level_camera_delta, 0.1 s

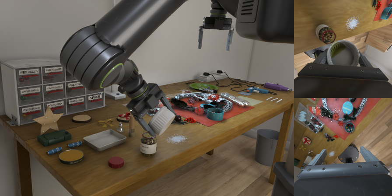R 295 95 1141, 0 100 0, 100 0 -2, 110. L 65 314 791, 58 79 20, 62 -59 51, 89. Camera 440, 2 29 96, 100 -6 0

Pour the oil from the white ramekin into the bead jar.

R500500500500500500500 L500500500500500500490
